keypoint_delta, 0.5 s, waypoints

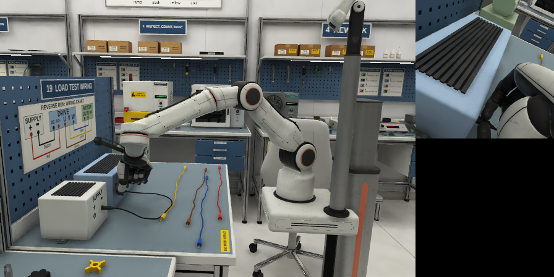R -301 419 1091, -25 97 2, 1 -2 100, 0, tips 24 51 154, 26 79 157, 9 64 89, -14 61 79, -31 59 72. Base. Camera 467, 0 19 98, 100 -2 0

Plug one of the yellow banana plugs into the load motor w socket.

R500501500499500491499499509t500494500i498509499m499497513r500497507l501498505 B500500500
